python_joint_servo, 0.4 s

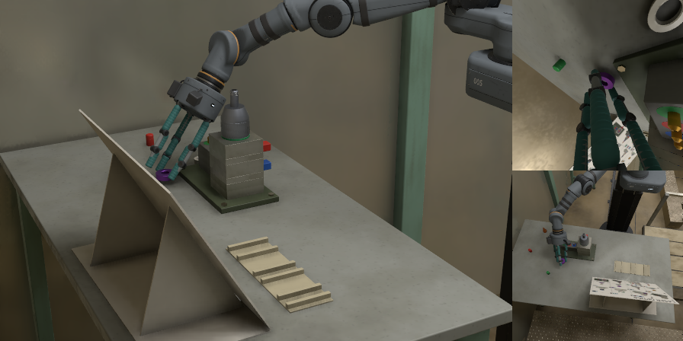R joints 84 -48 92 26 30 47 6, 672 -422 35, 61 10 -79, -78 -12 -62, 47. Torso joints 868. Camera 1237 1213 719, -40 -83 -38, -90 44 -2
arm.servo_j([1.458, -0.840, 1.613, 0.458, 0.523, 0.814, 0.096])
arm.gripper.move(0.047)
torso.move(0.868)

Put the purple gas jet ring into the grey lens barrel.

arm.servo_j([1.603, -0.998, 1.416, 0.566, 0.451, 0.967, 0.035])
arm.gripper.move(0.008)
